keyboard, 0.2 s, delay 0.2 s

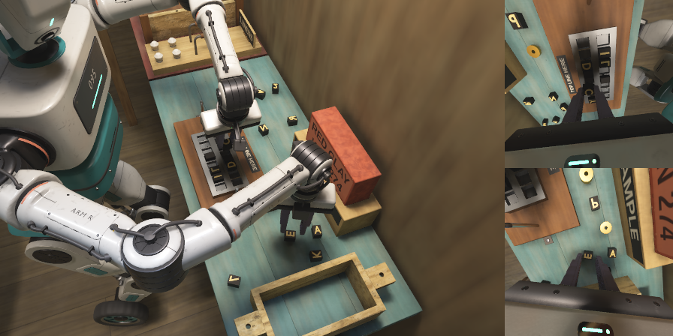R 116 789 387, 0 100 0, 100 0 -8, 33. L -47 757 616, -11 94 31, -94 0 -35, 25. Base. Camera 845, 2 82 57, 100 -3 0

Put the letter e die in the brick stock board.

L> x25
